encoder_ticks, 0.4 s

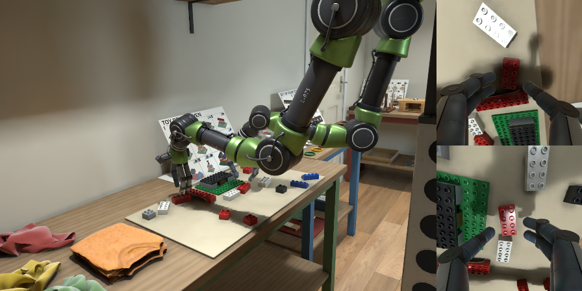R joints -30 8 100 -11 -70 -163, 515 10 872, -2 0 -100, -97 -24 2, 44, tips 0 -31 145, 12 30 147, -12 30 147. L joints 2 19 84 14 -66 158, 646 218 871, -2 0 -100, 95 -32 -2, 43, tips 0 31 146, 12 -29 147, -12 -29 147. Torso joints 656. Base. Camera -192 996 1317, 62 -74 -26, -77 -63 -4
1703,2135,3182,1924,1254,190,44,0,-31,145,12,30,147,-12,30,147,2071,2264,3005,2207,1292,3848,43,0,31,146,12,-29,147,-12,-29,147,656,0,0,2048

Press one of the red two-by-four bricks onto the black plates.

1702,2131,3152,1920,1287,198,44,0,-31,145,12,30,146,-12,30,147,2071,2264,3005,2207,1292,3848,43,0,31,145,12,-30,147,-12,-29,147,656,0,0,2048
